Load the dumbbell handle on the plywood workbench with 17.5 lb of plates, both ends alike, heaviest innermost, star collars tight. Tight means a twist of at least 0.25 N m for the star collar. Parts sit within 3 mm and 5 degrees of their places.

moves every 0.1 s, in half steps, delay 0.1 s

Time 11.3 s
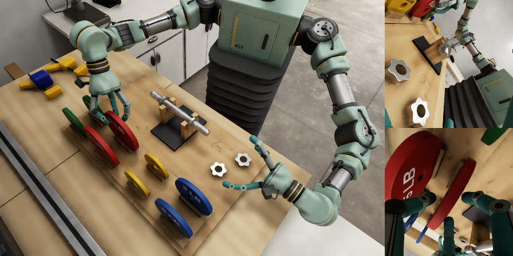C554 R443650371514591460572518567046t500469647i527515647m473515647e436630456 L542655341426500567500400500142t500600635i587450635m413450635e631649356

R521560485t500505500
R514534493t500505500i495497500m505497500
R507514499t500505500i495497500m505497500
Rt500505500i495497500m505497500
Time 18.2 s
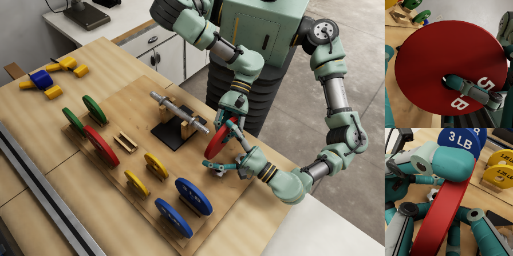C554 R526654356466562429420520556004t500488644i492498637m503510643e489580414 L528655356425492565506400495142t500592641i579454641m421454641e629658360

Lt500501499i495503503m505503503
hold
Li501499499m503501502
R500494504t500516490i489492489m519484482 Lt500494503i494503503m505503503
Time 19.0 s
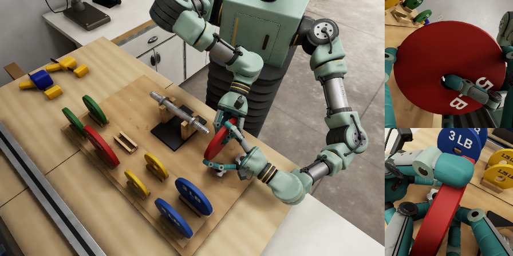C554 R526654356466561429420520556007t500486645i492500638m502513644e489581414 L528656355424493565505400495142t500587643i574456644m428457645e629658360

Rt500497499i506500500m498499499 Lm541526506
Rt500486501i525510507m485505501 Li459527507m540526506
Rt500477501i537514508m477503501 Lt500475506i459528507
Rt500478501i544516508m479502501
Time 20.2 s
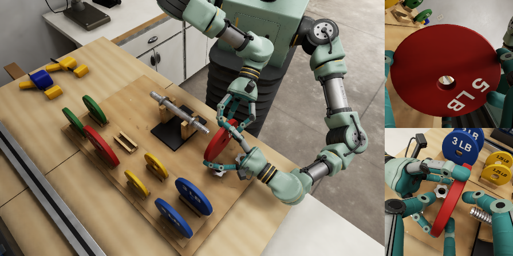C554 R534645364466561429420520556048t500469646i528515646m472518647e494573416 L528656356425493565505400495142t500581646i573451642m428452643e629658360

R533416563503500503500m500496499 L485492516497500497500
R513412559505498504500m500496499 L471496525494502493500
R497420551504498506500m501500500 L463498533492504493500
R492434542505498504500m501501500 L464498531492504493500
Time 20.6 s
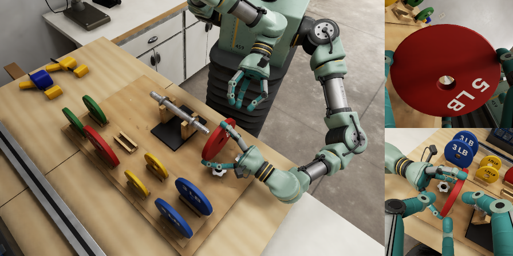C554 R540630374465562430419518556047t500469646i527516646m472514646e499562422 L525657357425496566503400497142t500581646i573450642m428452643e628658359

R493460527 L476494523
Rm501501500
R502494505
hold
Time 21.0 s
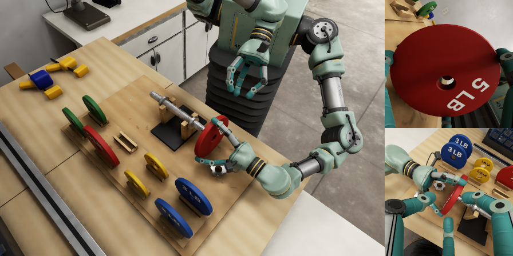C554 R539624378465563430418516555047t500469646i527516646m473515646e498556427 L521658361426500567500400500142t500581646i573450642m428452643e625657359

hold
hold
hold
R496496509
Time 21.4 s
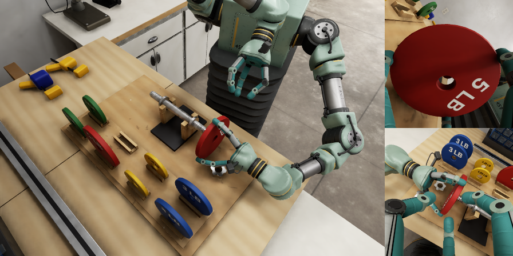C554 R539624378465563431418515555046t500469646i527516646m473515646e498556427 L521659360426500567500400500142t500581646i573450642m428452643e625657359

R496496509
R496496509
hold
hold
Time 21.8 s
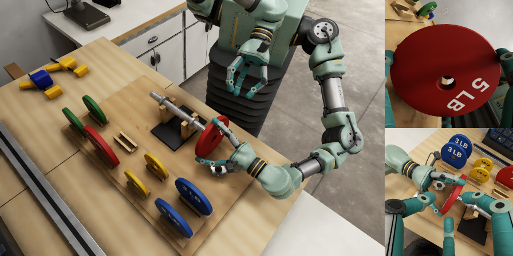C554 R538624379465563430418516555046t500469646i527516646m473516646e497556428 L521659360426500567500400500142t500581646i573450642m428452643e625657359

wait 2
L496484509501502503500
L493482512503502503500
L493482512505502504500
hold
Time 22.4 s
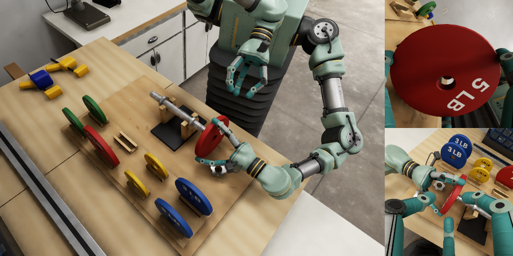C554 R538624379465563430418515555046t500469646i527516646m473516646e497556428 L521658361426499568501400499142t500581646i573450642m428452643e624658359

L494488510
L493486512499500502500
L489486517e487494495
L489486517
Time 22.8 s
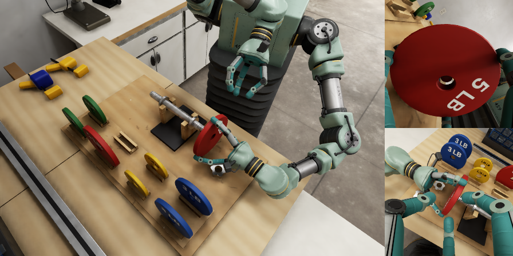C554 R538624379465563430418515555046t500469646i527516646m473516646e497556428 L520658362426498568501400498142t500581646i573450642m428452643e624658359

hold
L494486509
hold
hold
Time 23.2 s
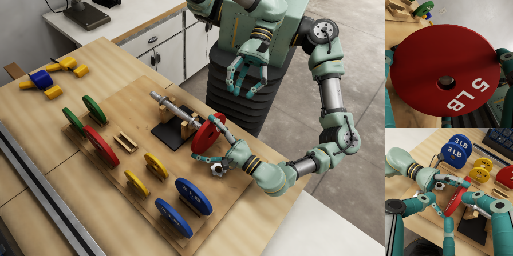C554 R538624379465563430418515555046t500469646i527516646m473516646e497556428 L518658363426498568501400499142t500581646i573450642m428452643e623658359

hold
R485496505500492489500t500491500i508504500m492505500 L483486521
R468494504501482477500t500483500i515509500m485509500 L468486537
R447492503501472460500t500476500i521512500m479512500 L452488550
R434492504502466451500t500474500i524514500m476514500 L447488552
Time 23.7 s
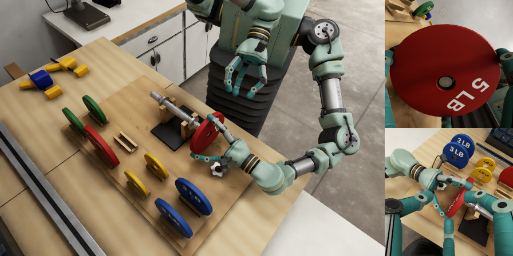C554 R537624378471565429417520552060t500461647i533519647m467519647e490558429 L516658365426498568502400499142t500581646i573450642m428452643e622658359

R426492503502464447500t500471500i525514500m475514500 L454488546
R425494500502464447500t500473499i522513500m478513500 L469486535
R425494498500464446500t500483500i517510499m483510499 L487486521
R426494496500464446500t500492500
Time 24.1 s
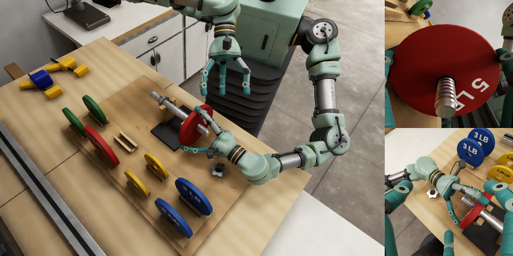C554 R525623378507569428418544535127t500427647i562535647m439535647e456577440 L507658372426498568501400499142t500581646i573450642m428452643e617660360

R420496496500464446500t500497500
R413496495500464446500 Lt500483504i469521509m531521508
R407498495500464446500 L503490503t500494502i490507505m510507505
R408500493500464446500 Lt500501500i501500500m499500500
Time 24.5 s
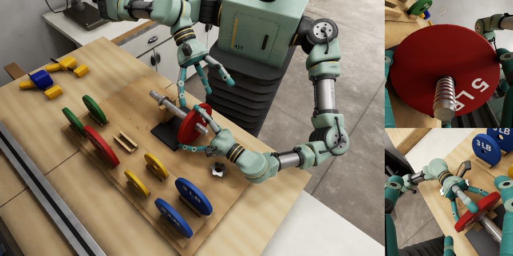C554 R510623376548560436433572517142t500418647i571541646m429541646e433608464 L507658373426498568501400499142t500580646i573449642m427450643e617661360

R413504491500464446500 Lt500504500i502501500m498501500
R421508492500464446500 Lt500506498i502502499m498502499
R429512493500462446500 Lt500506498i501502500m499502499
R436516494499462448500 L505504498t500514491i508500495m491499494
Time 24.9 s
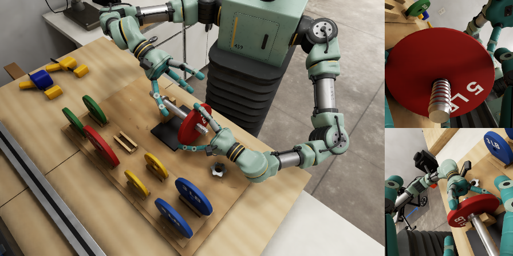C554 R495624375577540450457590507142t500417646i571541646m429541646e431625468 L507656373426497568502400499142t500584645i579446638m423448640e616660360

R440518493499462448500 L525504482i509500494m489499493
R443516492499464448500 L549500459t500496503i503507501m495505499
R453514494499470454500 L570486440501496496500t500487507i503503499m499504501
R465510495499476465500 L577464432504494495500i502502499m498501499
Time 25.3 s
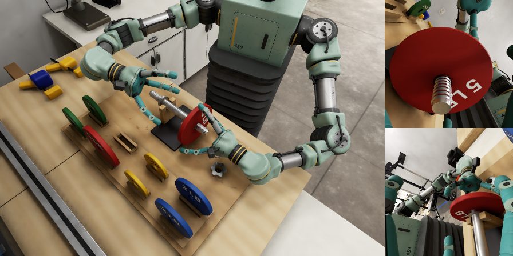C554 R483627374595512470488599501142t500417646i571541646m429541646e435636460 L512657369426498568502400498142t500591642i586449635m414450636e621659359

R481504499499486480500 L558420446509488488500t500490503
L536382463514480482500t500496501i502499498e550428477
L516356470519472473500
R502496505500500500500 L510360463524466467500
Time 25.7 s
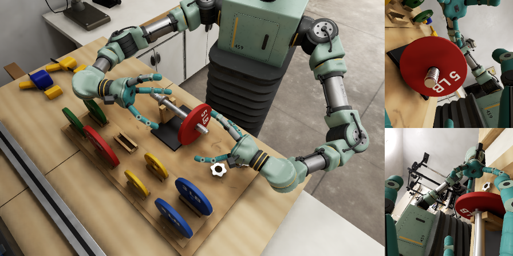C554 R480628373598500478500600500142t500417646i571541646m429541646e437638456 L520646360422499563496400494142t500578647i588450634m413450635e628652357

L507382449528462462500
L508406437531458461500
L508430426531458461500t500507497i497502502m502501501
L510448422531458461500t500499500i486508509m513508508
